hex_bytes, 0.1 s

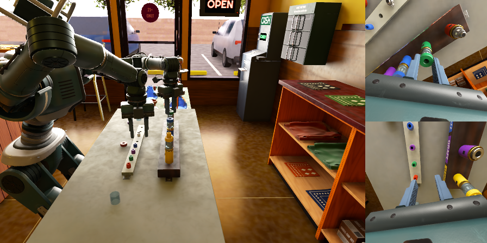R -153 373 744, 0 100 0, 97 0 24, 40. L -49 366 968, 0 100 0, 74 0 68, 28. Base. Camera 506, 1 40 92, 100 -2 0

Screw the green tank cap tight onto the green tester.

800800800800800800A3F8007FF7F380080078CA88800800800
